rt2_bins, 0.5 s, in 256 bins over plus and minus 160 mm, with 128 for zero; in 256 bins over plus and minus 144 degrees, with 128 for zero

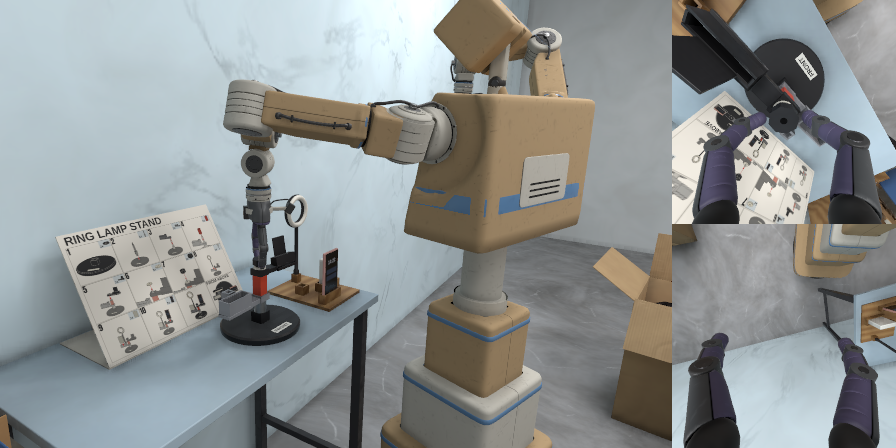R 352 -337 450, 1 0 -100, 0 100 0, 126, tips 0 -74 146, 0 74 147. L 366 402 182, 0 0 -100, -94 34 0, 41, tips 0 29 146, 0 -29 146. Base. Camera -589 962 555, 74 -62 -25, -64 -77 3

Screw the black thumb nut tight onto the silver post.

0 128 128 128 128 128 128 0 128 128 128 128 128 128 128 128 128 128 128 151 239 128 112 124 128 150 121 128 128 128
